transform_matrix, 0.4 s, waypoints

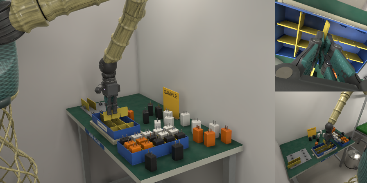R 539 -241 117, 0 0 -100, 35 94 0, 2. Base. Camera -500 -1354 674, 71 64 -29, 66 -75 -5
matrix: -0.938 0.346 0.001 0.539 0.346 0.938 0.004 -0.241 0.001 0.004 -1.000 0.117; gripper: 0.002
base: 0.000 0.000 0.000

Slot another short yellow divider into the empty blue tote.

matrix: -0.938 0.347 0.000 0.537 0.347 0.938 0.002 -0.244 0.001 0.002 -1.000 0.113; gripper: 0.000
